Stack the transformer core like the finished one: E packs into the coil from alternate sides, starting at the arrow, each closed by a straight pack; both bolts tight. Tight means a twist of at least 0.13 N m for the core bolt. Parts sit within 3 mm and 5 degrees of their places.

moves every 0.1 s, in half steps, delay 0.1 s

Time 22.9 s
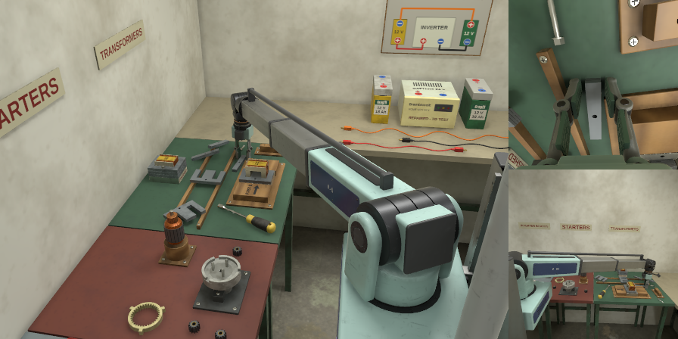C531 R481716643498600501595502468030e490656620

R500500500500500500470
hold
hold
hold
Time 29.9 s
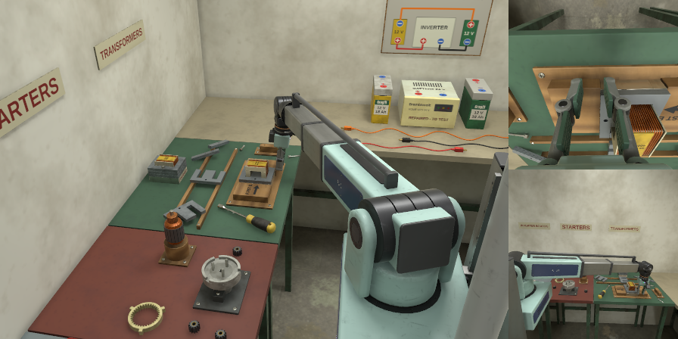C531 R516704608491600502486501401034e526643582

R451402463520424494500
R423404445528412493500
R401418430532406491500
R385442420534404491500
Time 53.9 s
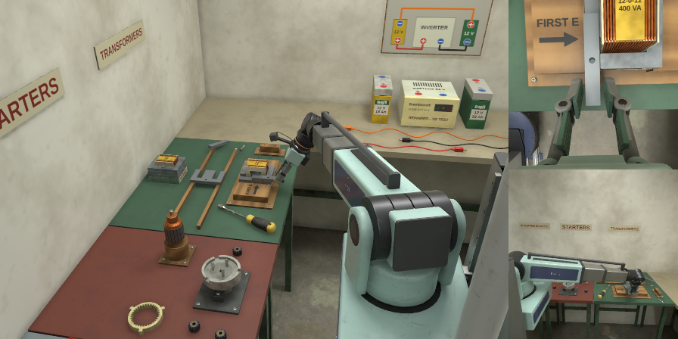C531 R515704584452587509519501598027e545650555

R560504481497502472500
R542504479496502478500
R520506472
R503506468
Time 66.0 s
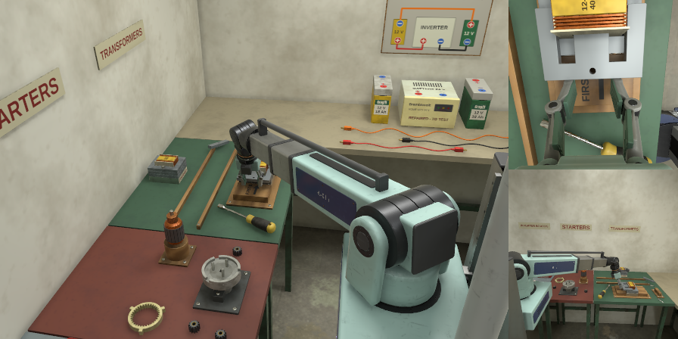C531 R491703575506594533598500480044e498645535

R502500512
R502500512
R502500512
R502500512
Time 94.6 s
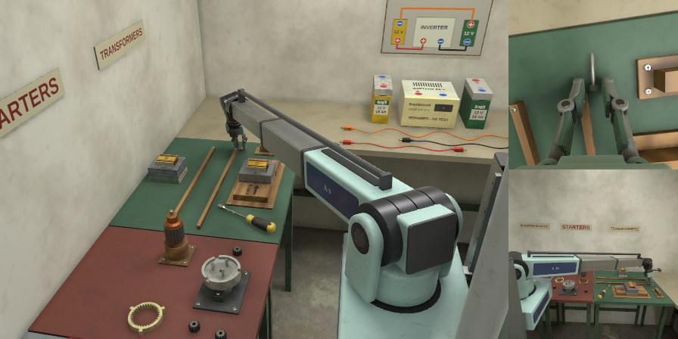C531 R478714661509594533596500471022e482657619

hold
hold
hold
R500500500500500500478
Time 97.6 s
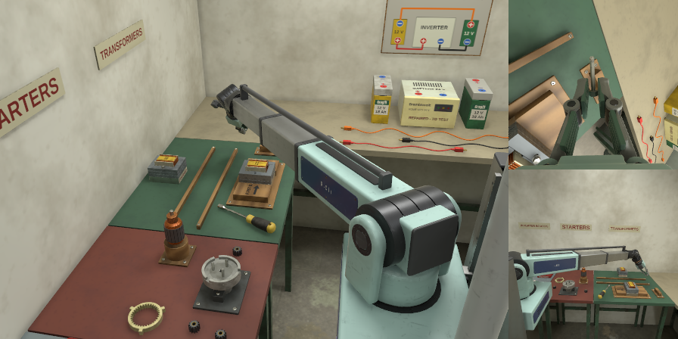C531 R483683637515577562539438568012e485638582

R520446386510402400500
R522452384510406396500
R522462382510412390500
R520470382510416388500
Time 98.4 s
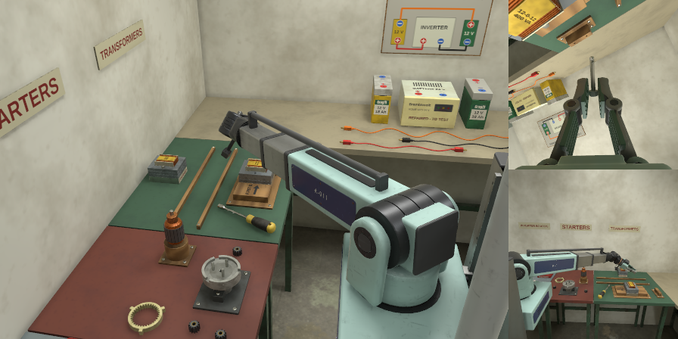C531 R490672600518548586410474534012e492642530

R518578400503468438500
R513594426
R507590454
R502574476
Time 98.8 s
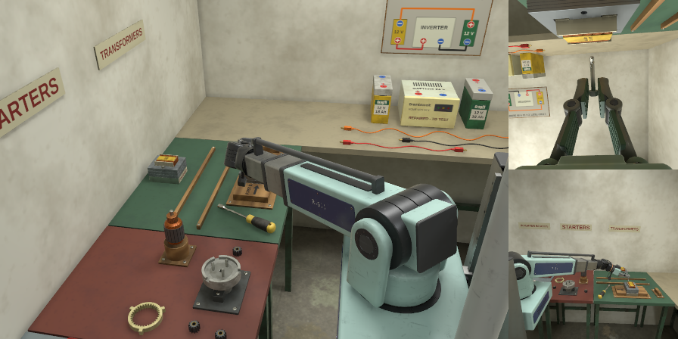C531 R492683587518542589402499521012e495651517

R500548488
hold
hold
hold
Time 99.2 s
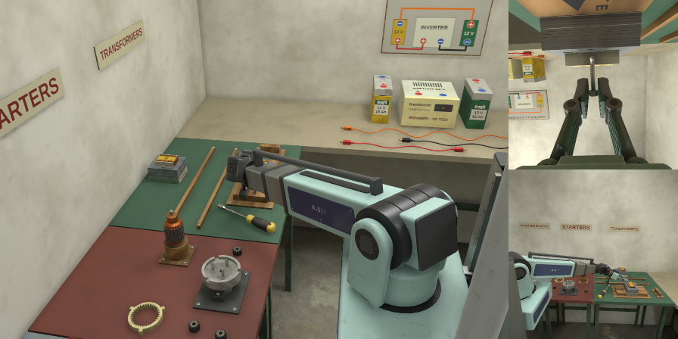C531 R492691585518542589402499520012e495660514

hold
hold
hold
hold
R500498502
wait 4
R502504500
R502508500
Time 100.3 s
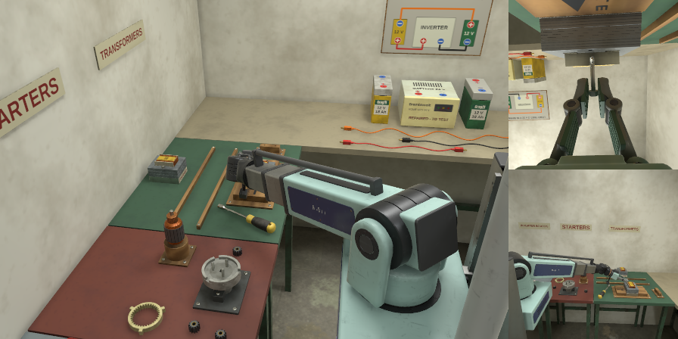C531 R493691585518542589402499520012e495659514

R502512498
R500514500500500502500
R500516500
R500518500
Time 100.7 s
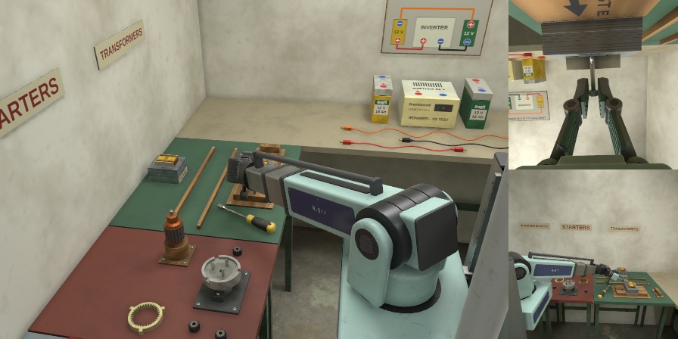C531 R493692585518542589402499520012e495661514

R500520500
R500524500
R500526500
R500526500
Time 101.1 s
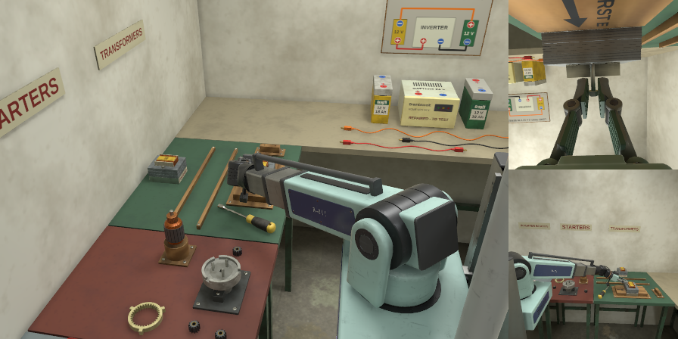C531 R493695585518542589402498520012e495664515

R500518500
R500510500500500500510
R500504500500500500506
hold
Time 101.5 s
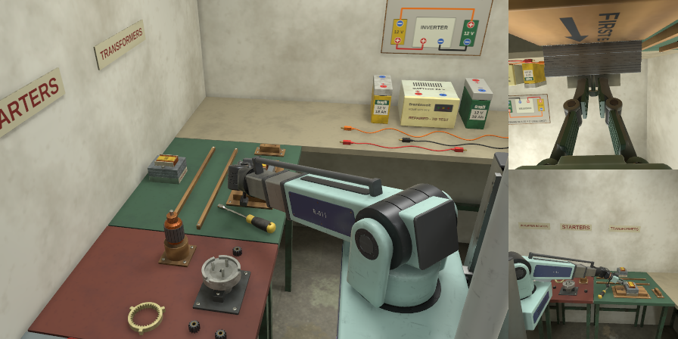C531 R493698585518542589402498520012e495666515

hold
hold
hold
R498484494
R496472488500498500530
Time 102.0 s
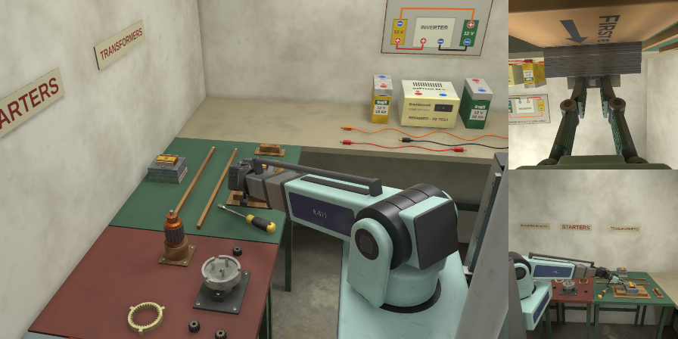C531 R493698585518542589402498520018e495666515

R498466480498492500500
R501474472496482502500
R505490454492466504500
R509504432492452508500
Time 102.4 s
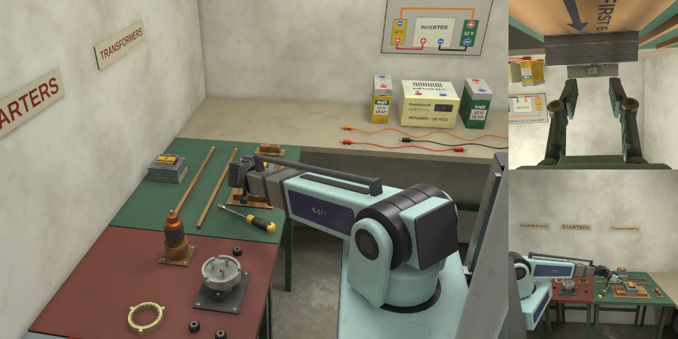C531 R492694583515543589402499517048e497662512

R516516402494436510500
R518524380500424512500
R520530366510416514500
R521534358520412516500
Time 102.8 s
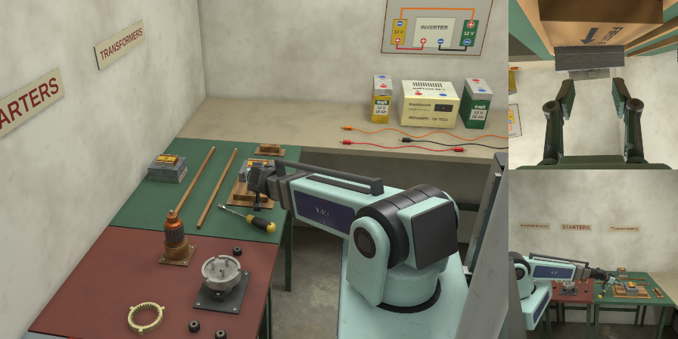C531 R495697568482546587402494483048e518662496

R521538358534412519500
R518542362546414523500
R518538370548428525500
R516528400540448521500
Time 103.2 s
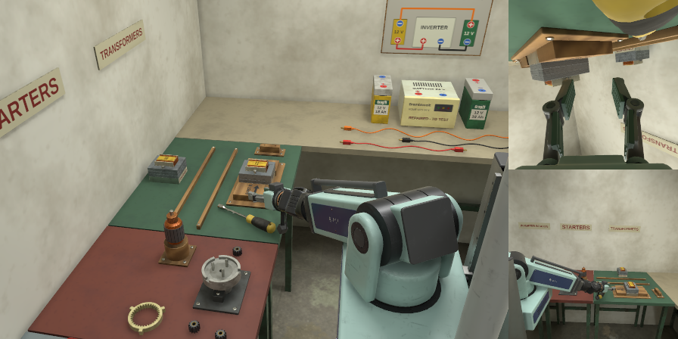C531 R497702550445532577417492445048e535670486

R511516436
hold
hold
hold
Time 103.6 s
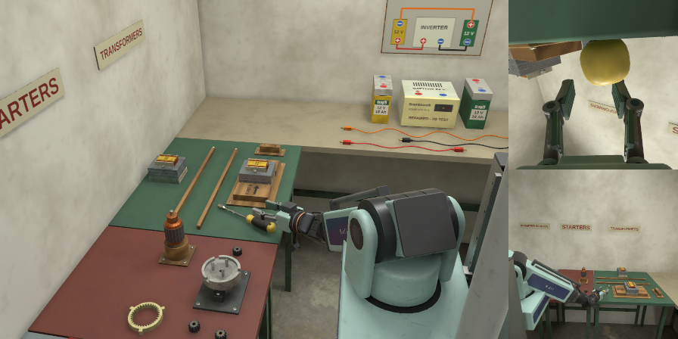C531 R499705537427514567432496427048e545681480

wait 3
R500500500
B499500500
R496500500 B498500500
R494500500 B497500500
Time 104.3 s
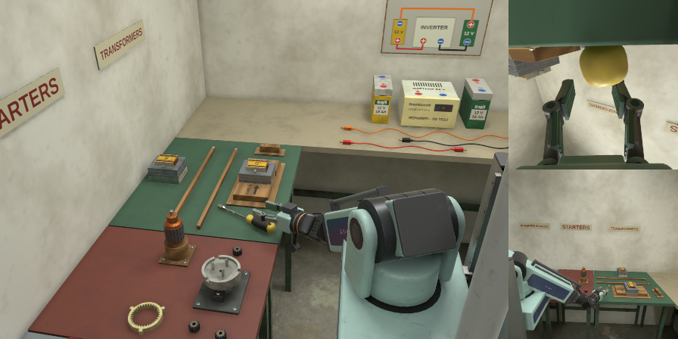C531 R499705537427514567432496427048e545681480

R490500502 B496500500
R488500502 B495500500
R486500504 B494499500
R482500504 B493499500
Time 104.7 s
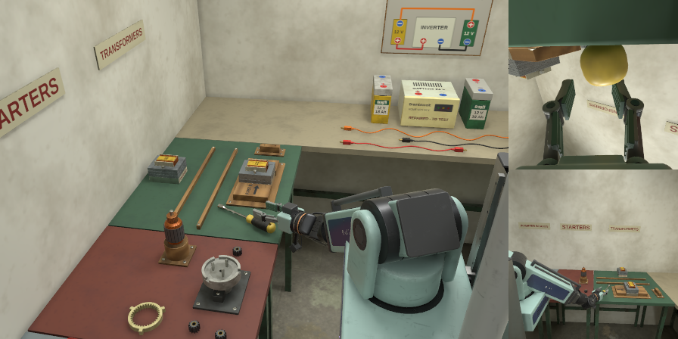C531 R500705537427514567432496427048e546681480

R478500506 B491500500
R476498504 B490501500
R474500506 B489500500
R472500505 B489500500
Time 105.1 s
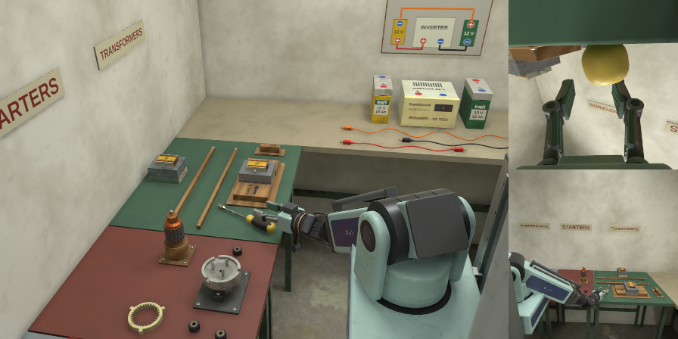C531 R500705537427514567432496427048e547682480

R468502507 B488500500
R466500505 B486500500
R464500507 B485500500
R462500507 B485500500
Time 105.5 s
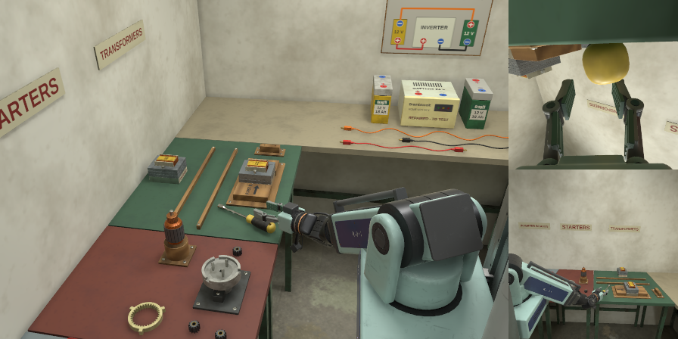C531 R500705537427514567432496427048e548682480

R460500507 B485500500
R458500509 B484500500
R458500509 B483500500
R456500509 B483500500
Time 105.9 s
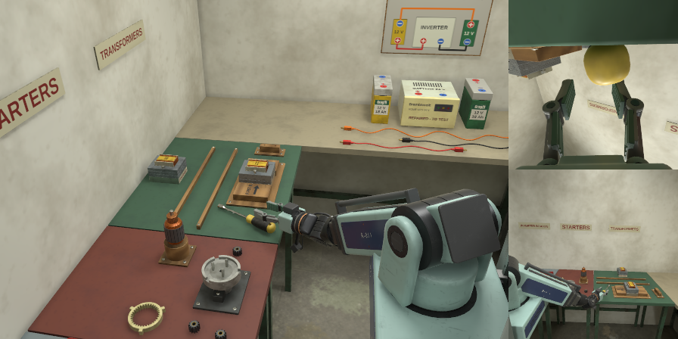C531 R501705537427514567432496427048e549682480

R454500509 B482500500
R454500509 B482500500
R454500509 B482500500
R454500509 B482500500
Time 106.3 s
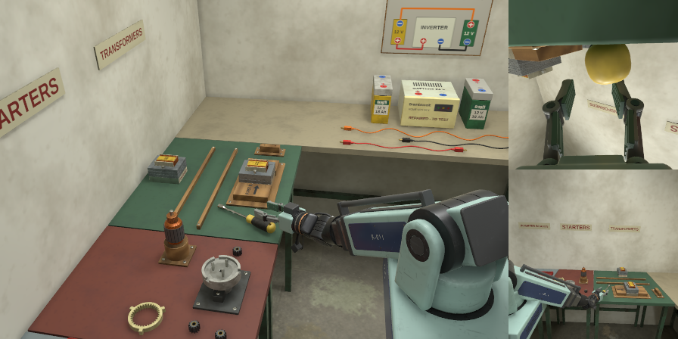C531 R501705537427514567432496427048e551683480

R452500509 B482500500
R454498509 B482500500
R452500509 B482500500
R454500509 B482500500
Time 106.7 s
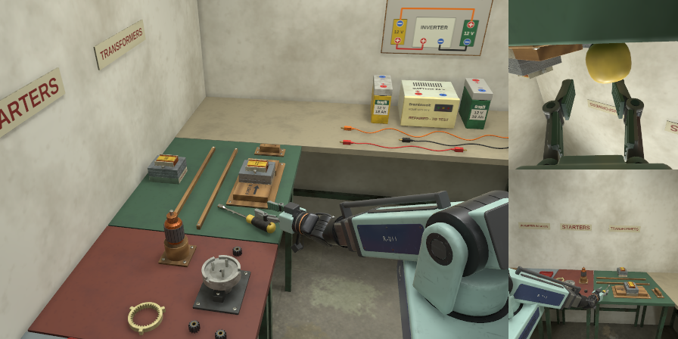C531 R501705537427514567432496427048e552683481

R454500509 B482500500
R456500507 B483500500
R456500509 B483500500
R456500507 B484500500
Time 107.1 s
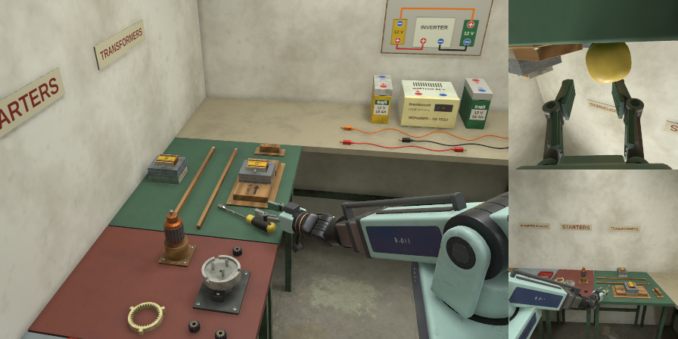C531 R501705537427514567432496427048e553683481

R458500509 B484500500
R460500507 B485500500
R462500507 B486500500
R464500507 B487500500
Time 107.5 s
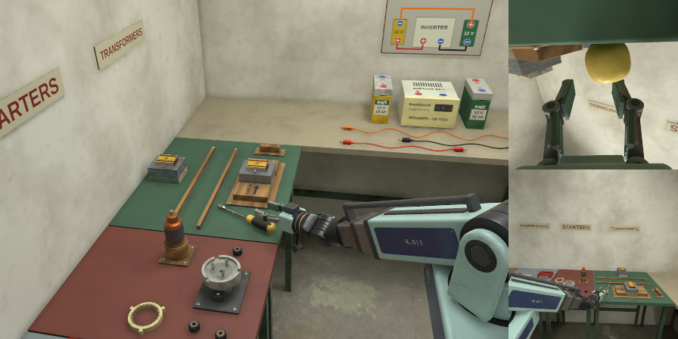C531 R501705537427514567432496427048e554684481

R466500507 B487500500
R468500505 B488500500
R472500505 B489500500
R474500506 B491500500
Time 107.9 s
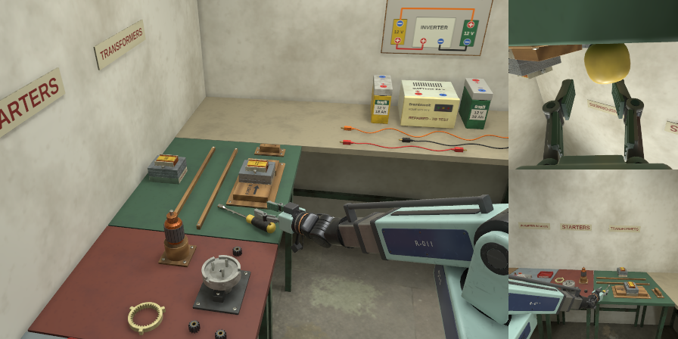C531 R501705537427514567432496427048e554684481

R476500506 B492500500
R478500504 B492500500
R482500504 B493500500
R486500502 B495500500
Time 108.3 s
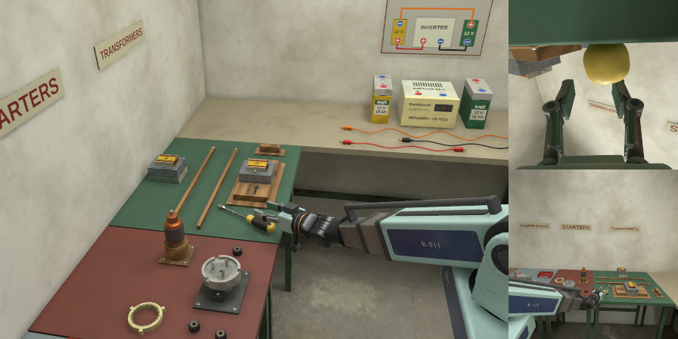C531 R500705537427514567432496427048e555684481

R488500502 B496500500
hold
R496500502
hold
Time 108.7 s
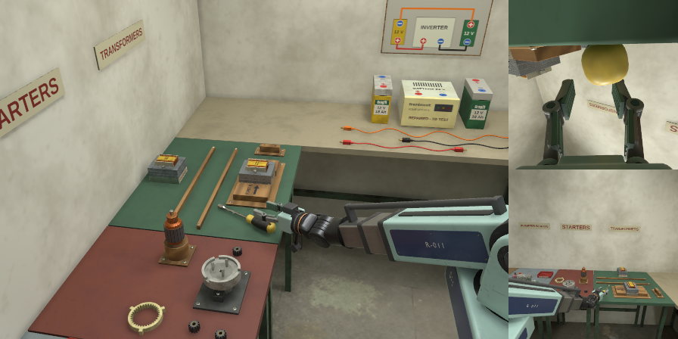C531 R500705537427514567432496427048e554684482

hold
hold
R502506484508494504500
R503516472514490506500
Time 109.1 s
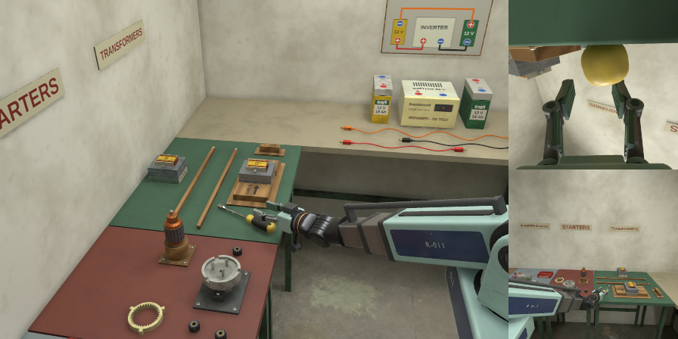C531 R500705537427514567432496427048e554684482

R505526466516488508500
R505532470514488506500
R502540480510492504500
R502544490
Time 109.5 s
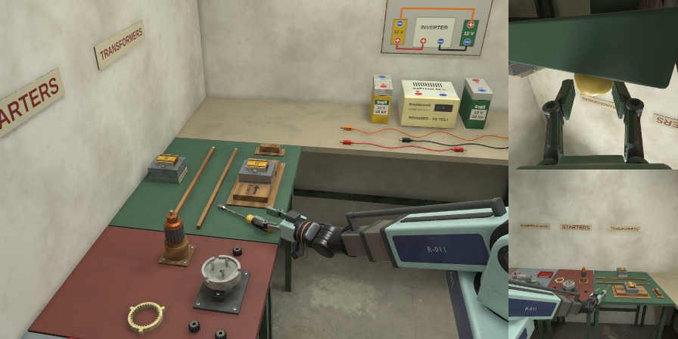C531 R500709532423506563437499423048e556690480

R500546496502498502500
R500540498
R500528500
hold
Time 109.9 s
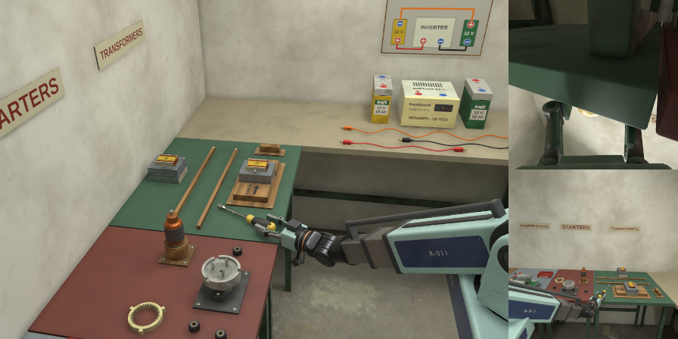C531 R501715532422504562438500422048e557697480

hold
hold
R500500500500500500460
R500500500500500500460
R500500500500500500460
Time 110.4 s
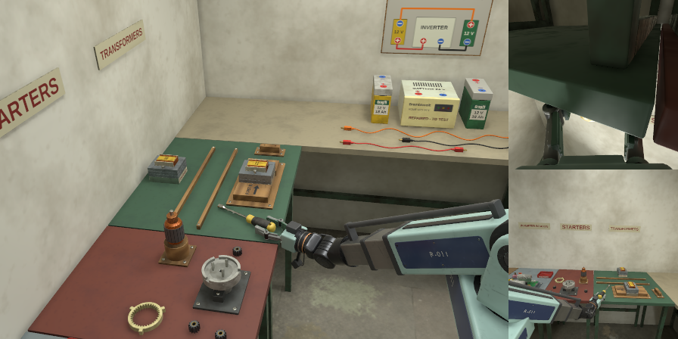C531 R501716532422504562438500422048e557699480

R500500500500500500460
hold
hold
R500490500
R500470500
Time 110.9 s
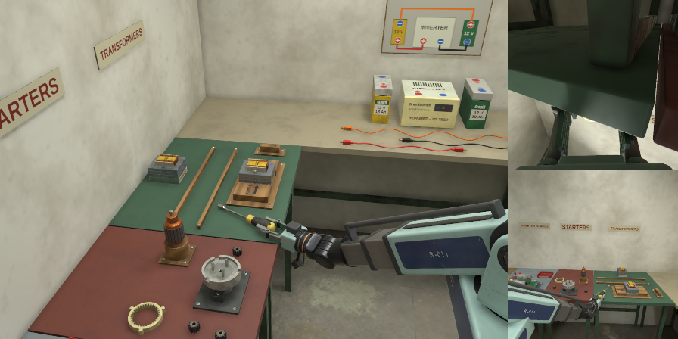C531 R501716532422504562438500422033e557699480

R500454500
R500446498
R500456498
R500472500
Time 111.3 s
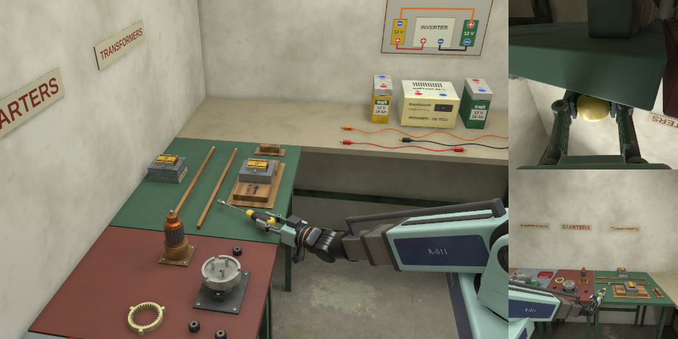C531 R501710532422505562438500422033e557694480

R500484500
hold
R500498500
hold
